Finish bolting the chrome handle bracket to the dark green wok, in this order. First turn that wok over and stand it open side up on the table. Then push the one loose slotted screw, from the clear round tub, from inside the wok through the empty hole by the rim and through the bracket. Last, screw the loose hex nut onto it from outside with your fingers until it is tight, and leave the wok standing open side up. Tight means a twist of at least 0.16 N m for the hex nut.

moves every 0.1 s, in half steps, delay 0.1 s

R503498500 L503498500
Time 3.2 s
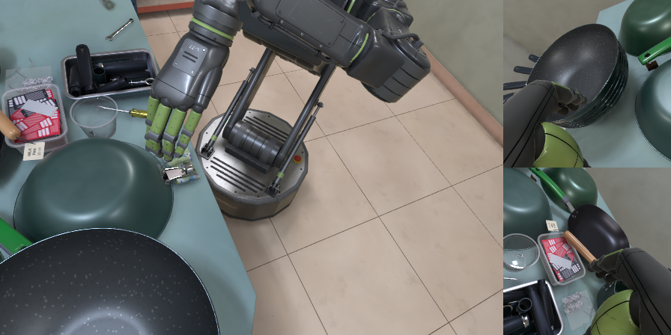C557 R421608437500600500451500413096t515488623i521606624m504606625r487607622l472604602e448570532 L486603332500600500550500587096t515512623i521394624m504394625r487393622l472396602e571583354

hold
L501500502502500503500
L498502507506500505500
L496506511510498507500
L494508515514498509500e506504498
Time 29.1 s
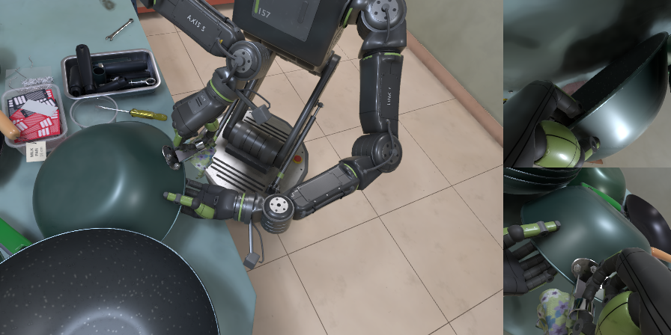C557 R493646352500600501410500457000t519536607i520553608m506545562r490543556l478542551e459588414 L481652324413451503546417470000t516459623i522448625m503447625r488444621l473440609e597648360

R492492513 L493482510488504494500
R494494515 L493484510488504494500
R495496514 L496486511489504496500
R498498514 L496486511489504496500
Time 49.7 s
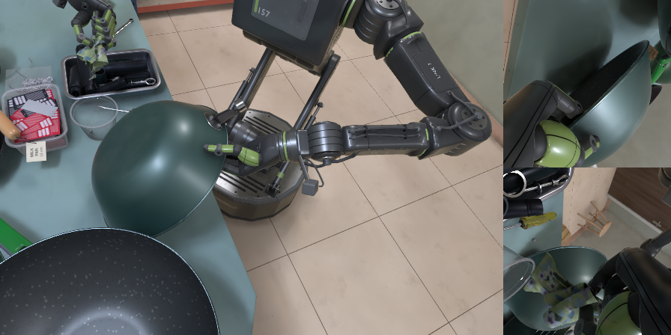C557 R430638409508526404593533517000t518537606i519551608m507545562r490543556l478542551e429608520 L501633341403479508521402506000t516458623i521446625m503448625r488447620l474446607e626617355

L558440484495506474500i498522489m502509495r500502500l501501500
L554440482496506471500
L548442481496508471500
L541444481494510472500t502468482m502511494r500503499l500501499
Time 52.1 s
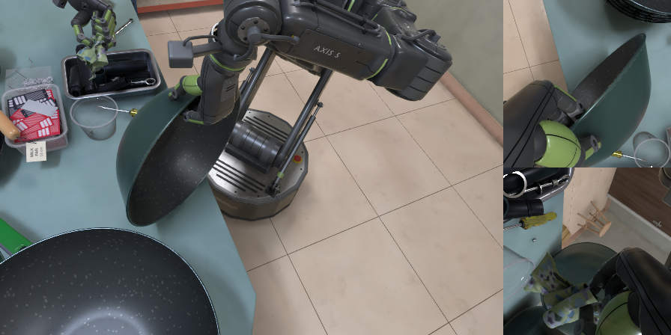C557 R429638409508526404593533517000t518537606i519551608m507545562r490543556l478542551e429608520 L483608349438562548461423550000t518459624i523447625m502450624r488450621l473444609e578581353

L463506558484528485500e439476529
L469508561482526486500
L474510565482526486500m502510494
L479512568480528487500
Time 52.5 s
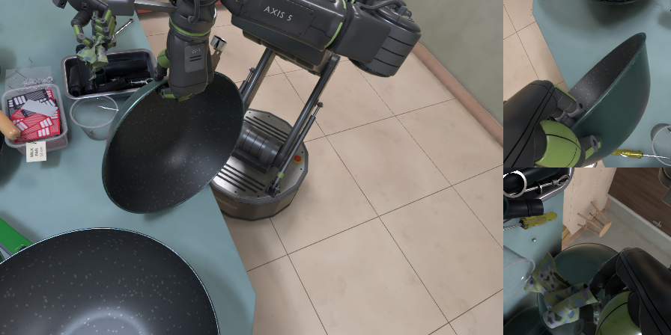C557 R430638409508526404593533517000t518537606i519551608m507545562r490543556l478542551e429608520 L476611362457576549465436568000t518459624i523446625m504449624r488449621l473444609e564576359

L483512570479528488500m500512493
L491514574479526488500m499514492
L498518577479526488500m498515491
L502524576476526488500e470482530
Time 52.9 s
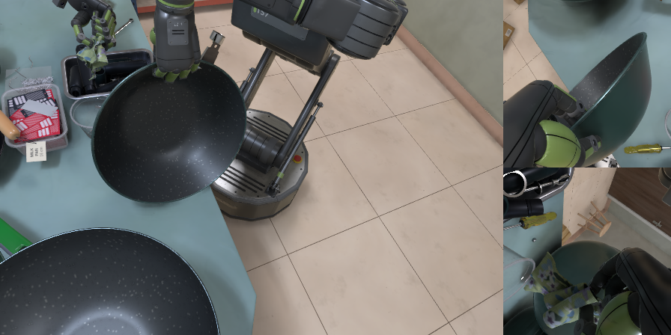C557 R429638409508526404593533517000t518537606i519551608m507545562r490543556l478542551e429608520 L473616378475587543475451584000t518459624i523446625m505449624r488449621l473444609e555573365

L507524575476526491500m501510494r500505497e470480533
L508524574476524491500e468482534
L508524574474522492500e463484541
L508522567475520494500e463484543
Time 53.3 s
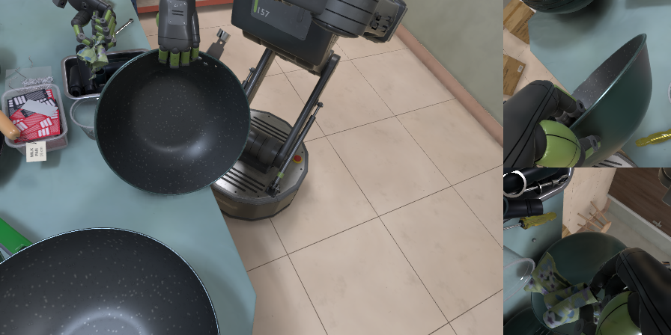C557 R430638409508526404593533517000t518537606i519551608m507545562r490543556l478542551e429608520 L474624394489595529489470595000t518459624i523446625m505449624r487449621l473444609e549570372

L507518555478514494500
L505510536485508496500
L504502515t498466481i496521489m500511494
L504496502
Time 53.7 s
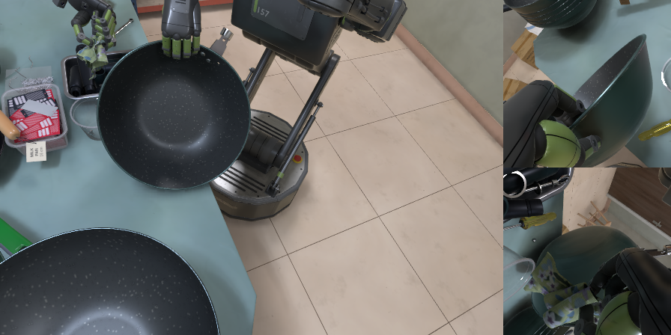C557 R429638410508526404593533517000t518537606i519551608m507545562r490543556l478542551e429608520 L475628404494599515498484599000t518459624i523446625m505449624r487449621l473444609e542567380

hold
Li498523488m503508496
hold
hold
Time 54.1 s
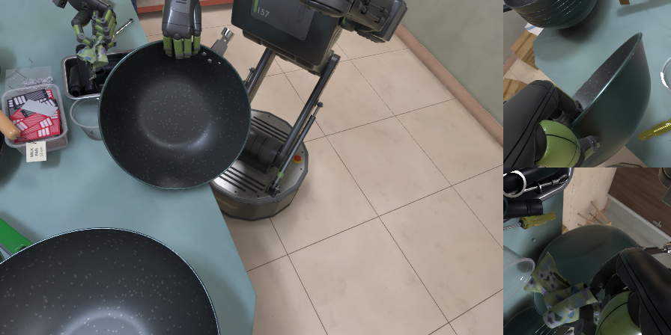C557 R430638409508526404593533517000t518537606i519551608m507545562r490543556l478542551e429608520 L475628404494599516498484599000t517459623i521446625m503449625r487449620l473444609e542567380

L506496498t498467481i498524487m501511494r501504498
hold
hold
hold
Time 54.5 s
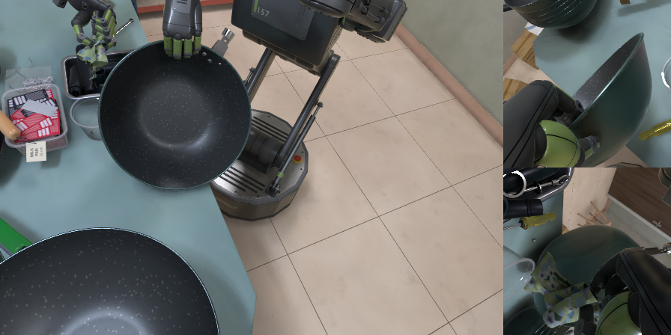C557 R430638409508526404593533517000t518537606i519551608m507545562r490543556l478542551e429608520 L476628404494599516498484599000t517459623i521446625m505449625r487449620l473444609e542567380

hold
hold
L498508511492502496500
L495520524484504492500
L497530522476508491500
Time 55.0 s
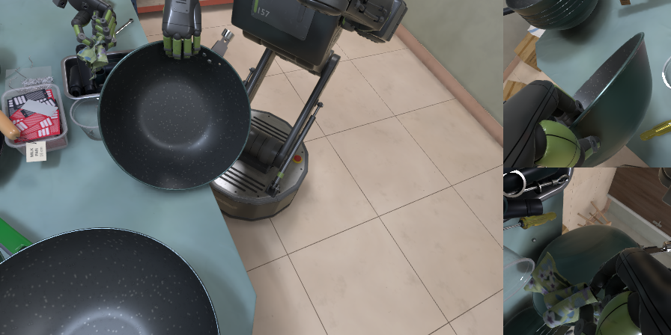C557 R430638409508526404593533517000t518537606i519551608m507545562r490543556l478542551e429608520 L476630405496599512498488599000t517459624i521446625m505449625r487449620l473444609e541567381

L504536512471512492500t498466481i497523488m500511493e463516533
L516542495470516490500e470534510
L524544479471518492500e480546490
L532546466472520493500i497522489m498513492e492548476
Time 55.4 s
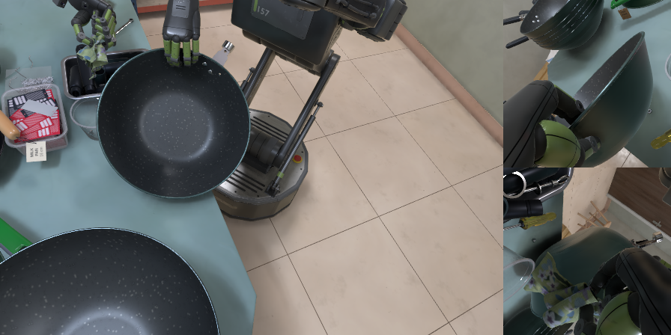C557 R430638410508526404593533517000t518537606i519551608m507545562r490543556l478542551e429608520 L477639406503599490508510599000t517459624i522447625m508450624r487449620l473444609e534571387

L536544458474522495500e503548465
L539540453473526498500e513548458
L540538450476528498500i498523488m501508496e524548449
L543536450478528501500e531544449
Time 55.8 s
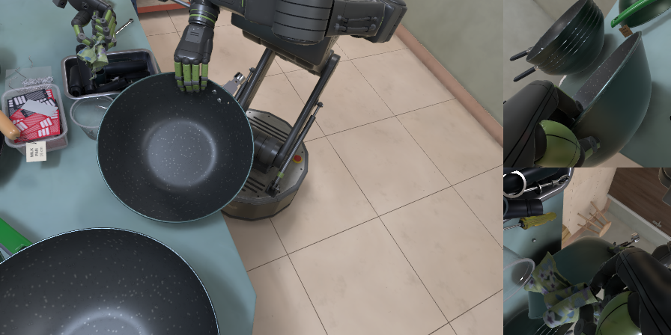C557 R430638409508526404593533517000t518537606i519551608m507545562r490543556l478542551e429608520 L484649395501595470526529592000t516459624i521447625m502450624r488450620l473444609e535581379

L545534451480528503500e539542448
L547532452482530503500e549540445
L547530452484532505500i498524487e557536449
L549528455485532506500e559516458
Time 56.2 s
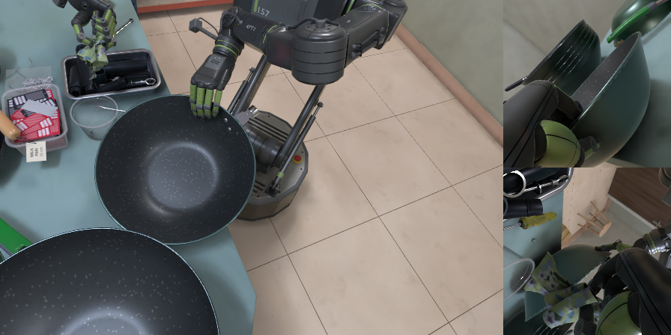C557 R430638409508526404593533517000t518537606i519551608m507545562r490543556l478542551e429608520 L493657384491590457545542579000t516459624i520447625m503450624r488450620l473444609e544591366

L549526458485534506500e559498465
L547524459486534508500t498465480i497523487r501503499e569504463
L547524462488532507500e583524460
L540518467492526506500e585528466
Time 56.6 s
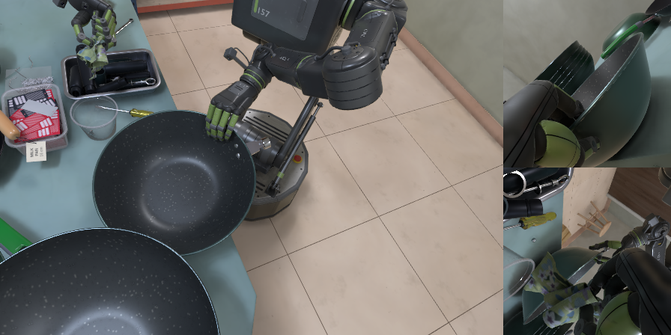C557 R430638409508526404593533517000t518537606i519551608m507545562r490543556l478542551e429608520 L503663374474584452560553560000t516460624i522447625m503450624r488450620l473444609e559593356

L531512474494522505500e572516476
L516504488495512504500i497522488m502508495e539510488
L506500498e510506497
hold
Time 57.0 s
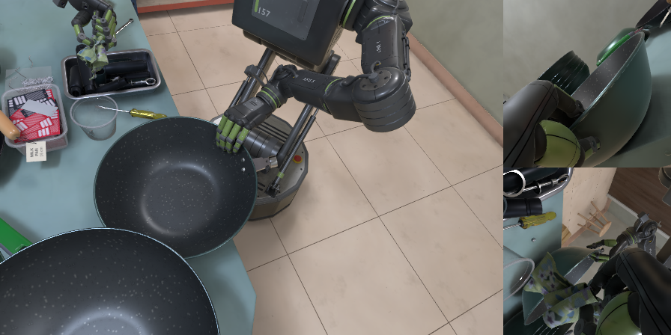C557 R430638409508526404593533517000t518537606i519551608m507545562r490543556l478542551e429608520 L508666369466581452565557550000t516459624i522447625m504450624r488450621l473444609e573598350

L500494500
Li497523488m500510495
hold
Lm501509495
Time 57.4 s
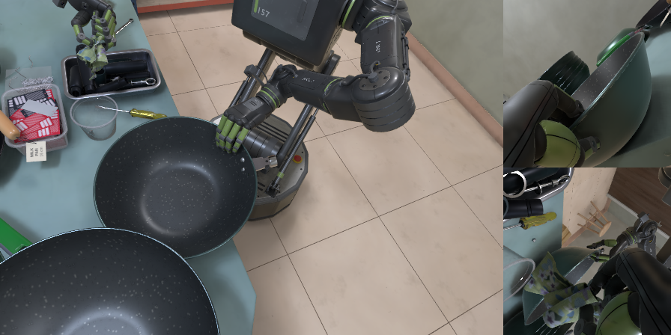C557 R430638409508526404593533517000t518537606i519551608m507545562r490543556l478542551e429608520 L508666369466581452565557550000t516459624i522447625m502450624r488450621l473444609e573598350

L503496500500502500500m503507496
L506500495498504501500
L513504490495508504500e531510491
L519506486495512504500m501509495e554518489
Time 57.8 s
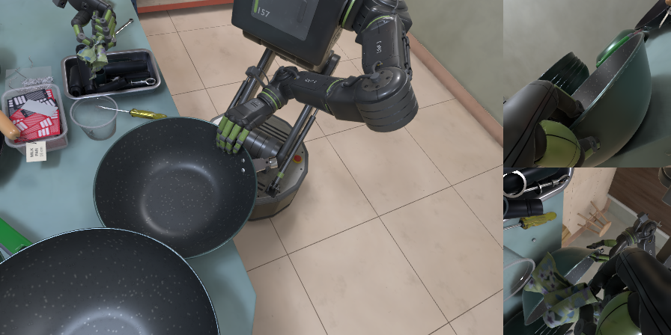C557 R430638409508526404593533517000t518537606i519551608m507545562r490543556l478542551e429608520 L509666369464580452566558548000t516459624i522447625m504449624r488450621l473444609e574598350

L523508480494514505500e563518490
L523510480494514505500e560512493
L521510482492512503500e552510496
L516508488494510502500e543510497
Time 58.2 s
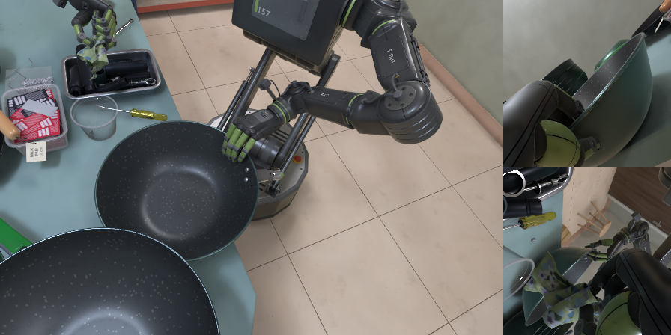C557 R430638409508526404593533517000t518537606i519551608m507545562r490543556l478542551e429608520 L513668364457577452569562538000t516459624i522447625m502450624r488449621l473444609e587601348

L511506494497506502500e530514500
L506504498498504501500e521516502
L504506499e514516502
hold
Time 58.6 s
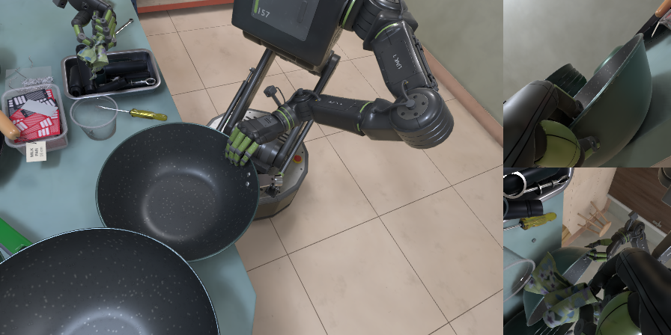C557 R430638410508526404593533517000t518537606i519551608m507545562r490543556l478542551e429608520 L514670363454575452569564534000t516459624i522446625m502450624r488449621l473444609e594604348

hold
hold
hold
L503506498t497482492i498513495m501504498r500501499e506506498
L503504498t501500500i500501500m500501500r500501500e516512501
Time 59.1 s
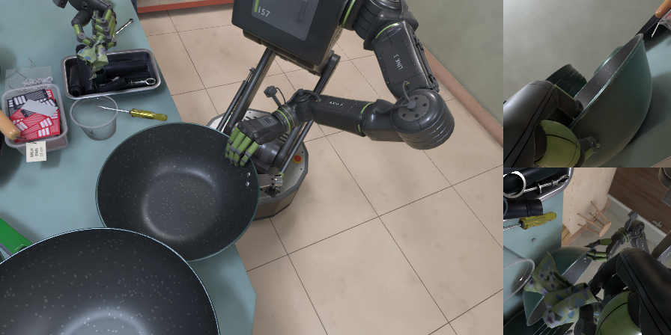C557 R430638410508526404593533517000t518537606i519551608m507545562r490543556l478542551e429608520 L514670363454575452569564533000t516459624i522446625m502450624r488449621l473444609e595605347

L503502498t500502500i500498500m500498500r500498500l500498500e507510502
Lt500504500i501496500m500496500r500496500l500495500
Lt499510500i500490499m500491499r500492500l500489500
Lt498515500i500486499m499484501r500488501
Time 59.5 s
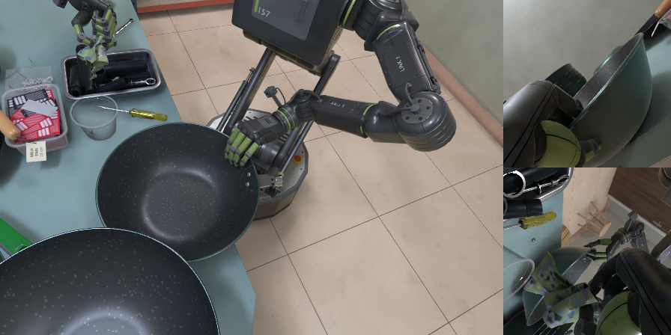C557 R430638409508526404593533517000t518537606i519551608m507545562r490543556l478542551e429608520 L514670363454575452569564534002t517462624i522443626m502447625r488447621l473442609e597606348

Lt499510501i500491500m501489501r500492500l499492501
Lt499504500i500497500m501494500r500494500
Li499501500m502499500r500495500
Ll500499500
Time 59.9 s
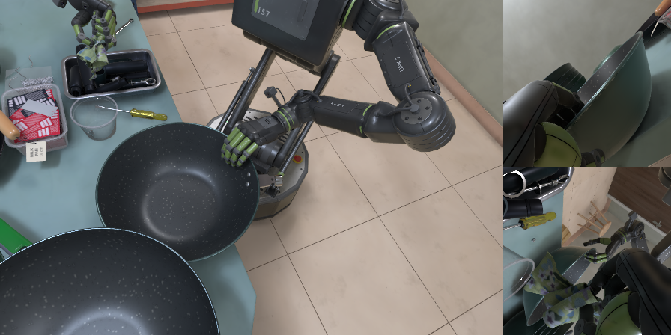C557 R430638409508526404593533517000t518537606i519551608m507545562r490543556l478542551e429608520 L514670363454575452570564534027t515474624i522432625m503433625r488436621l472431609e597606348

L503496500
L504486502505500496500e518496501
R506498498 L505472504508502491500e536484505
R523502490 L508460504512502489500e542470506
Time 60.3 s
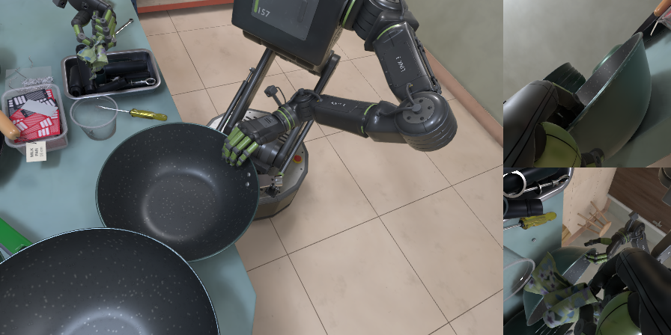C557 R430638409508526404593533517000t518537606i519551608m507545562r490543556l478542551e429608520 L515669363455577454570562535026t515474624i521433625m504433625r488432621l472430609e599606348

R546508481 L508452504515502486500e542460509
R566514471501498502500 L508446497518504484500e551450514
R576518465 L510444487518504481500e553444520
R584520462500498500500 L511440472522504479500e558436527
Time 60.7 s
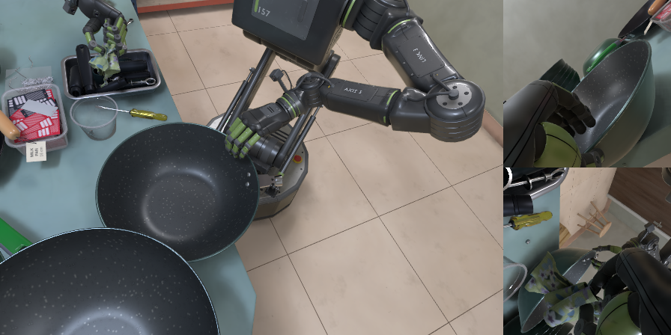C557 R438641405509526404593533518000t518537606i519551608m507545562r490543556l478542551e428607518 L516660364464586463577550539026t515474624i521433625m504433625r488432621l472430609e609597350

R582522463 L510440457523504478500e550426533
R575522466500504500500 L509440448523504478500e532416536
R567524469501508502500 L509442446523504478500
R558524474500514503500 L508446441522502479500
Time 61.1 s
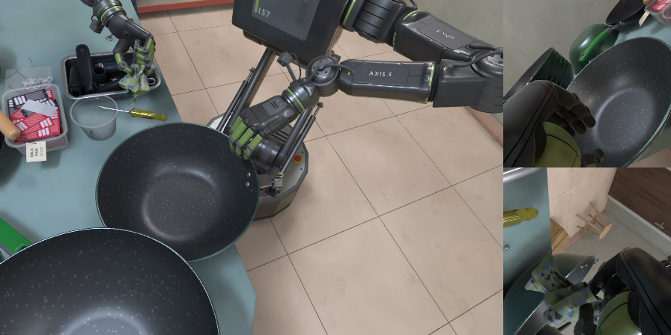C557 R456646397508527404593533517000t518537606i519551608m507545562r490543556l478542551e424604510 L519647355478595478586529543026t515474624i521433625m504433625r488432621l472430609e619581356

R550526477498520501500 L508450434518502481500e492442526
R546526478500522500500 L506454425516502485500e496490505
R550526477500524500500 L505460414513502488500e498528484
R551526474500524500500e491440392 L507468417512502489500e490536477
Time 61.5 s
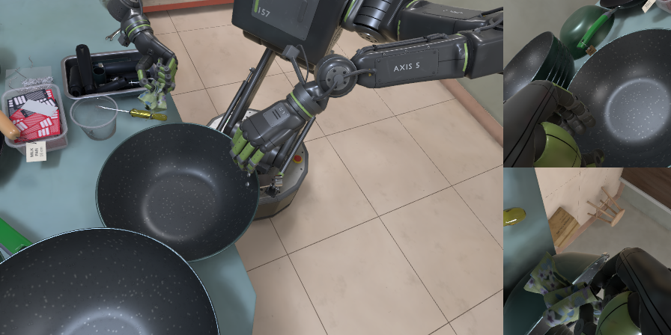C557 R468653390493527404594534502000t518537606i519551608m507545562r490543556l478542551e420598494 L520635339493600494589509544026t515474624i521433625m504433625r488432621l472430609e619572360

R546526475498524501500e499462386 L508476431510502490500
R540528480498522501500e501494402 L506482455507502492500
R532520486498520501500e504512422 L502490483
R522512493500514500500e504516449
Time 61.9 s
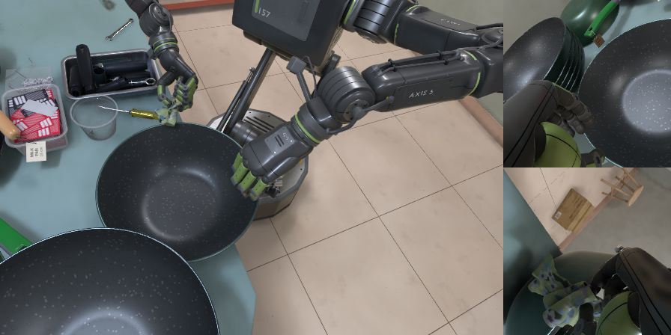C557 R476659385478527406593534488000t518537606i519551608m507545562r490543556l478542551e420593476 L521631326499600501590500543026t515474624i521433625m504433625r488432621l472430609e616575357

Re503508480
R503498500
hold
L500498500
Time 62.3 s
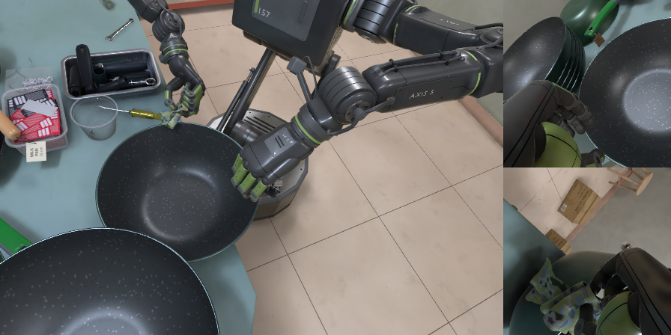C557 R479661384473527408593533482000t518537606i519551608m507545562r490543556l478542551e420595470 L521630326500600500590500543026t515474624i521433625m504433625r488432621l472430609e616575357

hold
hold
R498498501
hold
R500498500
